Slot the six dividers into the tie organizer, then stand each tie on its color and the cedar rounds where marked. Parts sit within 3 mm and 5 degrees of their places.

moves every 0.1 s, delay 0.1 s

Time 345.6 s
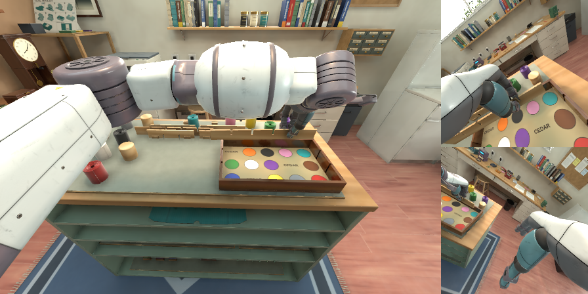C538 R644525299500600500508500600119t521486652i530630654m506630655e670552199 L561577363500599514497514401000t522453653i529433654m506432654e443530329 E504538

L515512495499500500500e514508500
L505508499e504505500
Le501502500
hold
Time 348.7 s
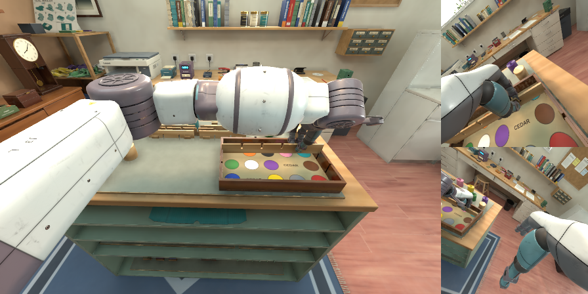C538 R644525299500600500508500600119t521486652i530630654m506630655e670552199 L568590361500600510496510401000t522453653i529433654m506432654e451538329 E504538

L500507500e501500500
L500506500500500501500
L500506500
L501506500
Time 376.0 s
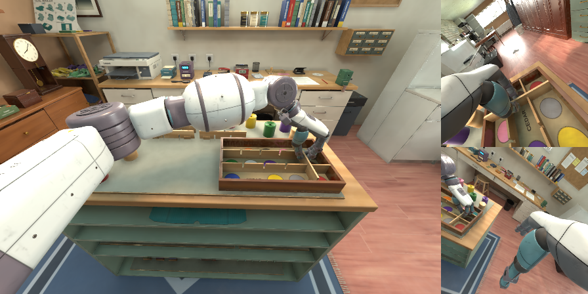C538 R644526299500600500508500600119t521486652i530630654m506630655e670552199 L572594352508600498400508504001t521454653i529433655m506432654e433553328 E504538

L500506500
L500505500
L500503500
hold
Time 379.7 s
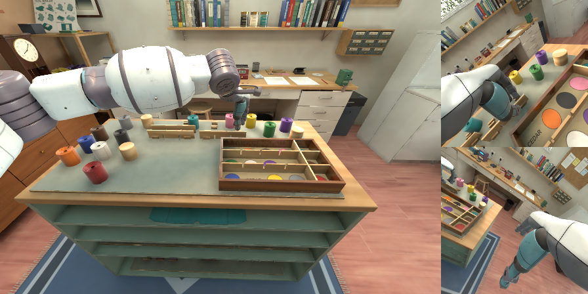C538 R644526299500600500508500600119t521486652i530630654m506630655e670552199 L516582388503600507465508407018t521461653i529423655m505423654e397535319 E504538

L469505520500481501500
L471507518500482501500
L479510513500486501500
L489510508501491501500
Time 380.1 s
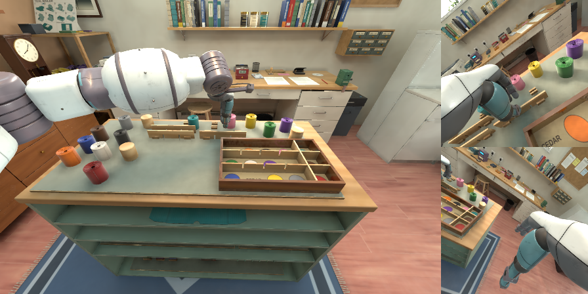C538 R644526299500600500508500600119t521486652i530630654m506630655e670553199 L504584396501600507491507401018t521461653i529423655m505423654e395535318 E504538

L496508503
hold
L500501500500500500500
hold
hold
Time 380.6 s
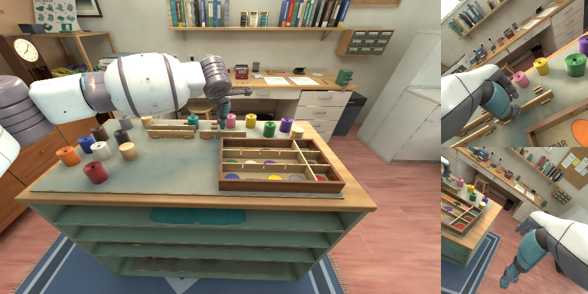C538 R644526299500600500508500600119t521486652i530630654m506630655e670553199 L502587397500600508496508400018t521461653i529423655m505423654e395536318 E504538

L501508500e502500501
L501517500e502503501
L500524500
L500525500
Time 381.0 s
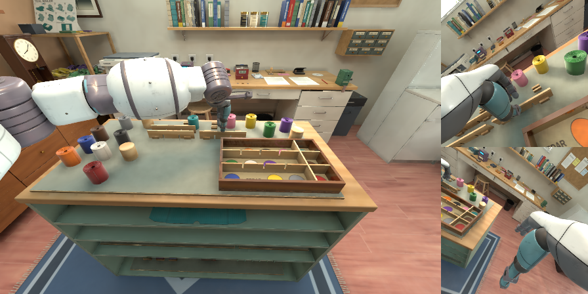C538 R644526299500600500508500600119t521486652i530630654m506630655e670553199 L502591397500600507496507400018t521461653i529423655m505423654e395537318 E504538

L500522500
L500515500500499500500
L500507499
L500502499
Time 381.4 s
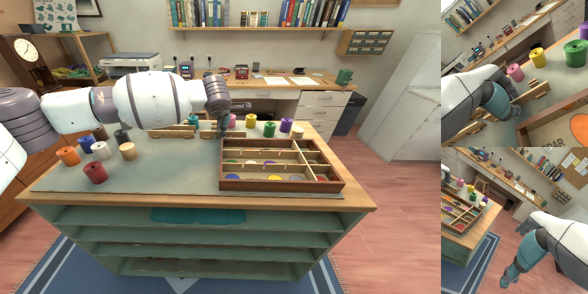C538 R644526299500600500508500600119t521486652i530630654m506630655e670553199 L502599397500600507497507400018t521461653i529423655m505423654e395542318 E504538

L500500500
hold
Lt500499500i500503500m500501500
Lt500496500i500506500m500505500
hold
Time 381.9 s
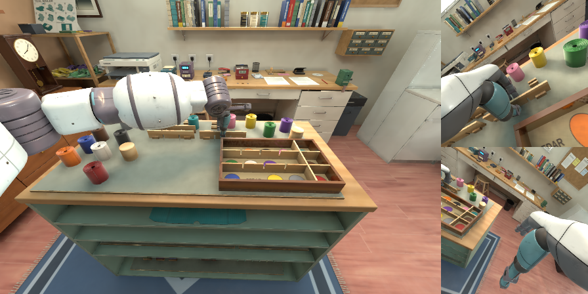C538 R644526299500600500508500600119t521486652i530630654m506630655e670553199 L502599397500600507497507400018t521461653i529423655m505423654e395542318 E504538

Lt500496500i500506499m500505500
Lt500497500i500506499m500505500
Lt500497500i500505500m500505500
Lt500497500i500504500m500505500
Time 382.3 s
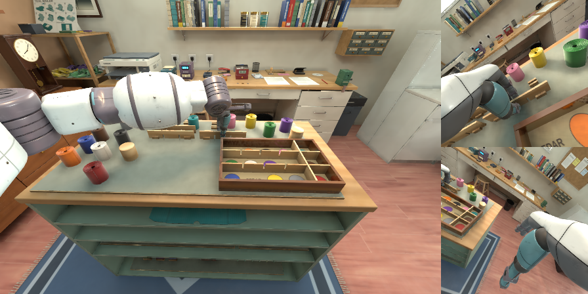C538 R644526299500600500508500600119t521486652i530630654m506630655e670553199 L502599397500600507497507400006t522457653i529431654m505429654e395542318 E504538

Lt500501500i501500500m501500500
Lt500497499i500502499m501500499
Lt501492498i500504498m500501499
L500499500t501490497i500506498m500503499
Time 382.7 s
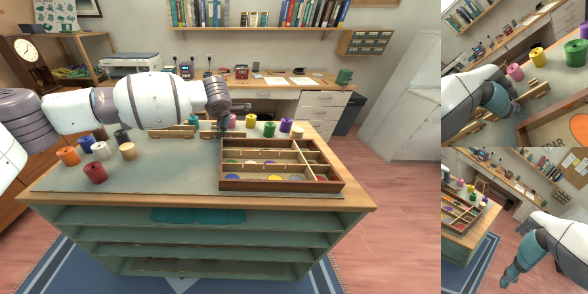C538 R644526299500600500508500600119t521486652i530630654m506630655e670553199 L502599397500600507497507400004t522456653i530433655m506432654e395542318 E504538

L500492500500501500500m500503499
L500484499500502500500i500507497m500504498
L503475497500508500500e494486497
L506470494499514500500t500491498e492484496
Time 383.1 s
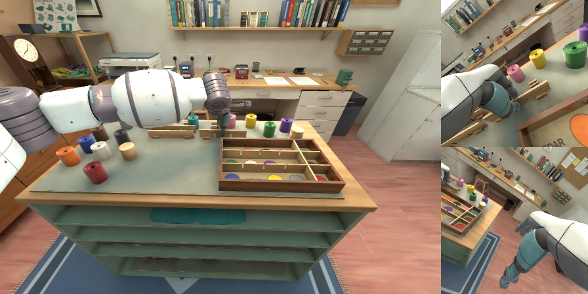C538 R644526299500600500508500600119t521486652i530630654m506630655e670553199 L502596397500600507496507400001t522454653i530433654m506433654e395541318 E504538

L511471491499518499500i499506498e492486496
L516476486500519499500
L520483482500520499500
L523487480500520499500
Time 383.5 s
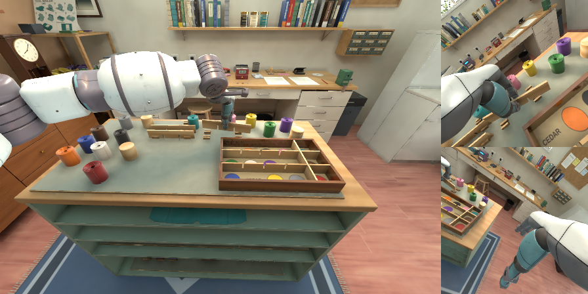C538 R644526299500600500508500600119t521486652i530630654m506630655e670552199 L507585393502600507473507404001t521454653i530433654m506433654e392535317 E504538

L524491480499519500500
L524494479499519500500e505497502
L525496479499520499500
L525497479499520499500
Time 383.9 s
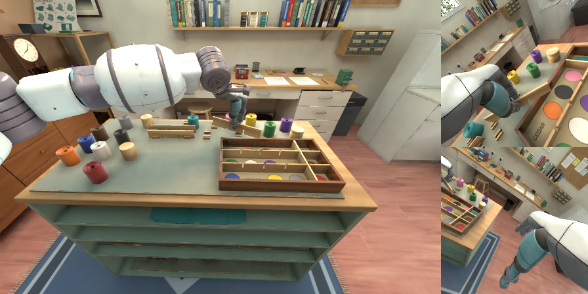C538 R644526299500600500508500600119t521486652i530630654m506630655e670552199 L516581385503600506448506415001t521454653i530434654m506433654e393534317 E504538

L525500479499520499500
L525500479499519499500
L524501479499519499500e508505504
L525500479500519499500e511503505
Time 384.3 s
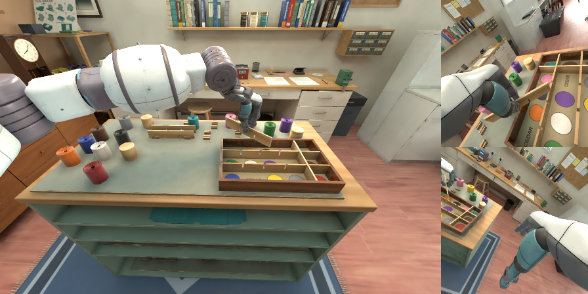C538 R644526300500600500508500600119t521486652i530630654m506630655e670553199 L526580376505600504427506432001t521454653i530434654m506433654e396536318 E504538

L525500479500520499500
L525500479499520500500
L525501479499520500500
L525501479499519500500
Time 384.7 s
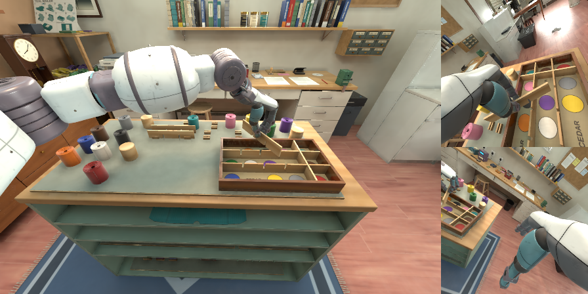C538 R644526299500600500508500600119t521486652i530630654m506630655e670552199 L536580367506600502411507455001t521454653i530434654m506433654e401538321 E504538

L525502478499519499500
L525502479499519499500e521508507
L525504479499519500500
L523505481500518500500
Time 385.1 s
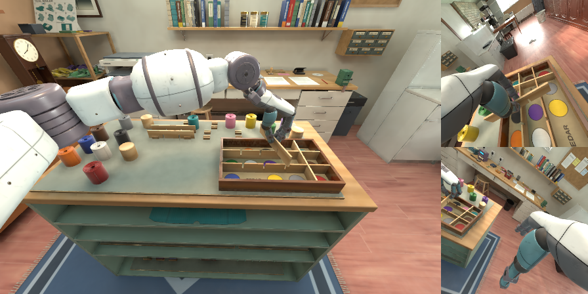C538 R644526299500600500508500600119t521486652i530630654m506630655e670552199 L547581358507600499402507481001t521454653i530434654m506433654e409542324 E504538

L518508485500514500500
L511509491499509499500
L504507496499504500500
hold
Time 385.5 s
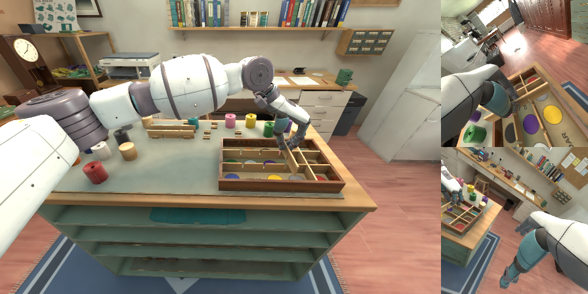C538 R644526299500600500508500600119t521486652i530630654m506630655e670552199 L554583352507600498400507501001t521454653i530434654m506433654e417546326 E504538

hold
hold
hold
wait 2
L500500501499501501500
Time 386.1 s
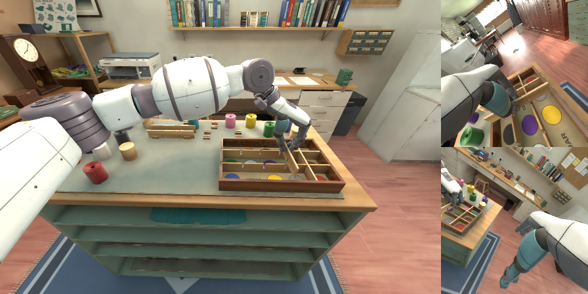C538 R644526299500600500508500600119t521486652i530630654m506630655e670552199 L554584352507600497400507502001t521454653i530434654m506433654e417546326 E504538

L500501501499501502500
L501503501499501502500
L500504501
L500504502t501490497m501502500
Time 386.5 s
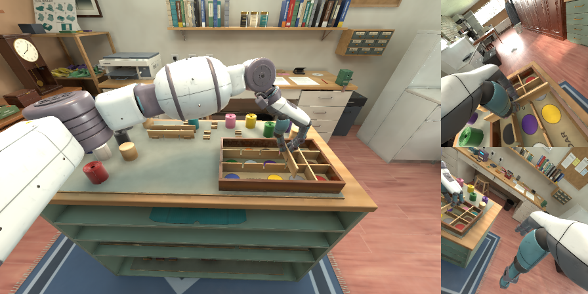C538 R644526299500600500508500600119t521486652i530630654m506630655e670552199 L554585352504600496400505503001t521454653i530434654m506433654e419546326 E504538

L499502502
L500503501
L500505500
L500506500
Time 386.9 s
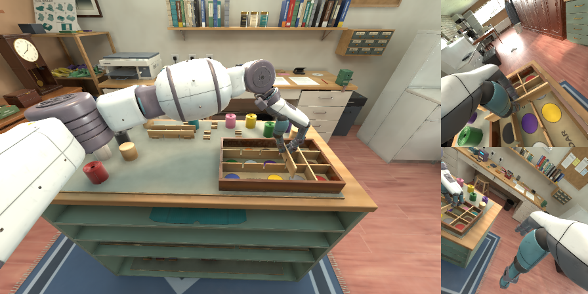C538 R644526299500600500508500600119t521486652i530630654m506630655e670552199 L554586353504600496400505503001t521454653i530434654m506432655e419547326 E504538

L500506500501500500500
L500506499502500500500e499498500
L500507499
L500506499501500500500
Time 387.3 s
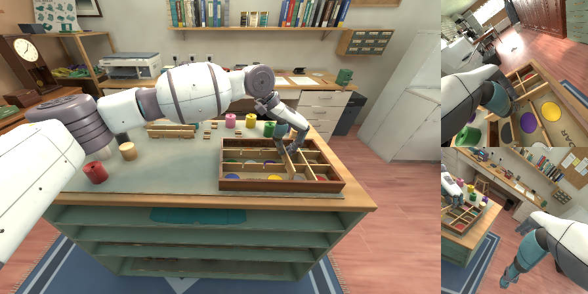C538 R644526299500600500508500600119t521486652i530630654m506630655e670552199 L554589352504600497400504504001t521454653i530434654m506432655e419548326 E504538

L500506499
L500506500
L500506500
L500506500501500500500
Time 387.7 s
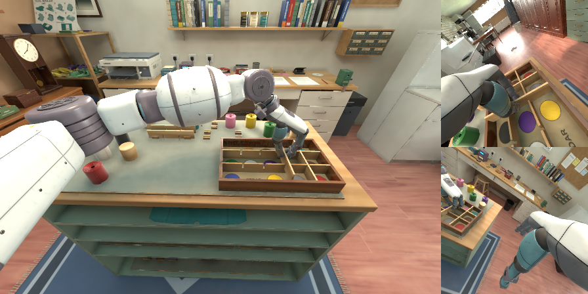C538 R644526299500600500508500600119t521486652i530630654m506630655e670552199 L554591352504600498400504504001t521454653i530434654m506433655e418549326 E504538

L500506499
L500506500
L500506500t502490497m500503498
L500506500
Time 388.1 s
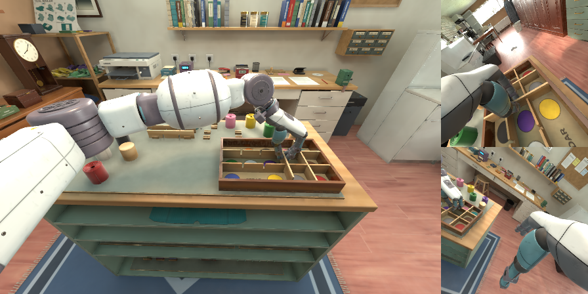C538 R644526299500600500508500600119t521486652i530630654m506630655e670552199 L554594352504600499400504504001t521454653i530433654m506433655e418550326 E504538

L500506500
L500505500
L500503500
hold
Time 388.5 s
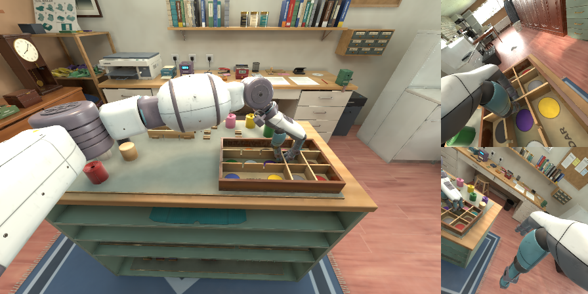C538 R644526299500600500508500600119t521486652i530630654m506630655e670552199 L554596352504600498400504504001t522454653i530433654m506433654e418551326 E504538

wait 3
Lt501493498i500504499m500502499
Lt500498500i500501500m500501500
Lt500501500i500499500m500499500
hold
